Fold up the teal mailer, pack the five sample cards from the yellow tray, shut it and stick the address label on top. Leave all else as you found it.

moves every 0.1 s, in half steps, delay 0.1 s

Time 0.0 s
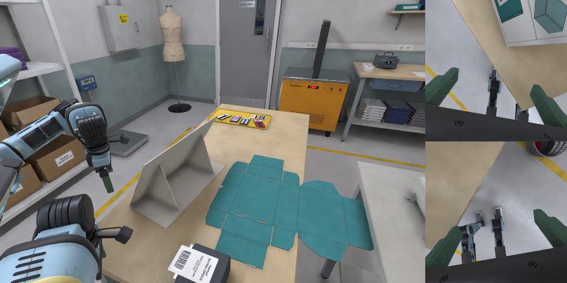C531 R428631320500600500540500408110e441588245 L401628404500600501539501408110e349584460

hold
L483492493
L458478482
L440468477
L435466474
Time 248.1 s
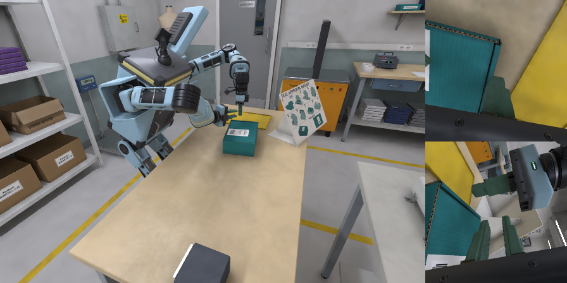C531 R527621532583512554514401501019e469568442 L538631555501600499522501598005e522556629

R476500388552548522500e451552432 L579436522492476488505
R479500393552548522500e451544443 L581434524492476486500
R480502400549550523500e453538448 L581434524492478486507
R482502407550550521500e459538461 L581434522492476486500
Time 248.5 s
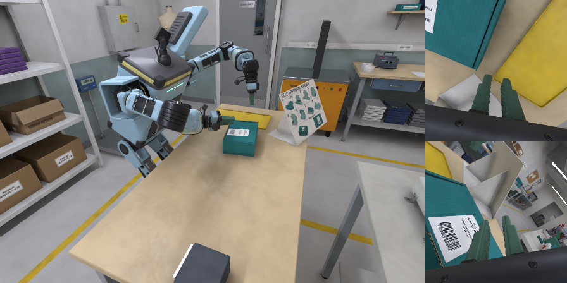C531 R521620508596512526522412458019e458578427 L555617560511599493505506600016e519552634

R483506414550548521500e463532469 L583436523490472486509
R486506420552548522500e465528474 L585436524487468482500
R484506423552548522500e469520475 L586436522486462480513e500500504
R482508425550548521500e468514477 L588442521484454475500e502506501
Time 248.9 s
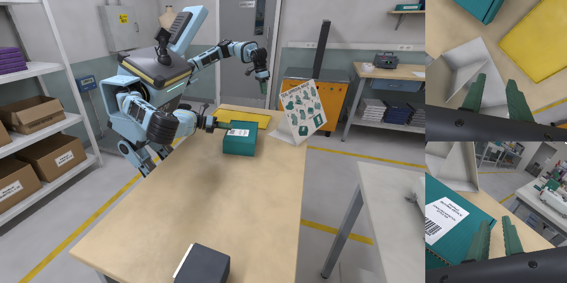C531 R518621489597523497512439422019e450585419 L574602565524597489485514598032e517549635

R481506426549548523500e466508476 L589450519483450472513
R481504426549548523500e464504478 L591458513481448471500
R480504428550548521500e460498476 L591466507481446471512
R480504430550548521500e459494478 L594474501481446471500
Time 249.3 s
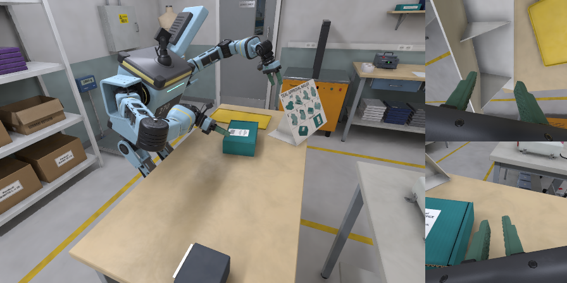C531 R513622473586544477488473404019e442587414 L593591569546588490456532584058e518549634

R480502435545544522500 L587482497483452472500
R487502461528528515500 L555492497489470483500
R496502488
hold
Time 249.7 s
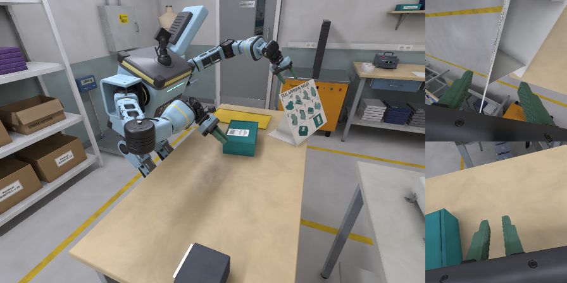C531 R509623460571564470461500408019e434585409 L610587569562578498439550562070e521549626

L500502500501500498500
hold
R500500500
hold
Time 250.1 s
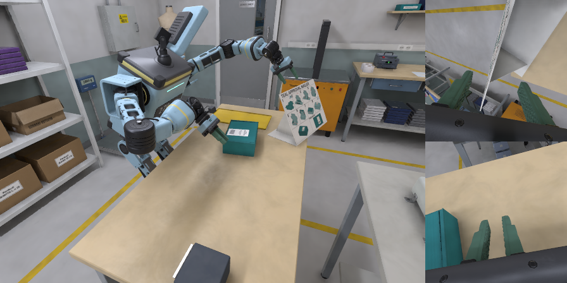C531 R509623460570565470460500408019e434586409 L610587570563577498439551561070e521549626

hold
L498500499
L498502499
hold
hold
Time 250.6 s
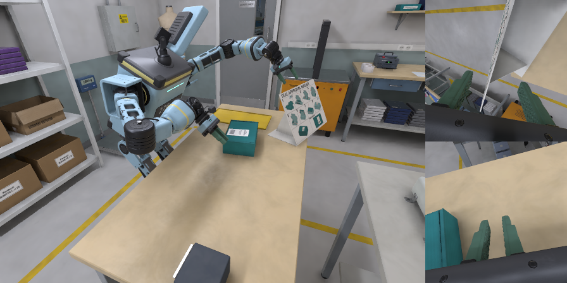C531 R509623460570564470461500408019e434585409 L610587569563577498440551561070e521549626

hold
L515518499
L532536501500500500493
L539546500
L539544500500500500493
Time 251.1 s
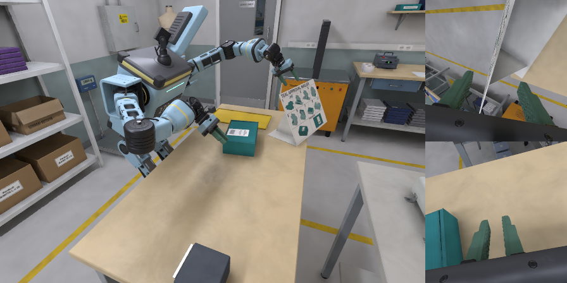C531 R509623460570564470461500408019e434585409 L613591569563577498440551561063e523551624

L537544499
L532542499
L522526500
hold
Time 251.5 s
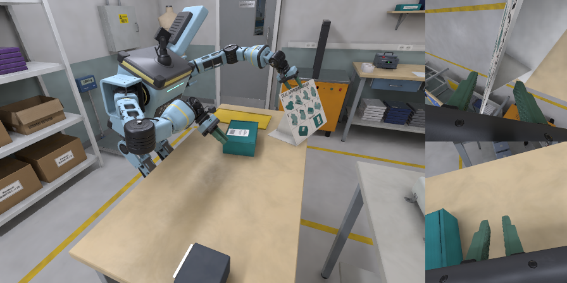C531 R509623460570564470461500408019e434585409 L621600569563578498439550561056e526557619

hold
L497500501500500500460
L499502502500500500460
L500500500500500500460
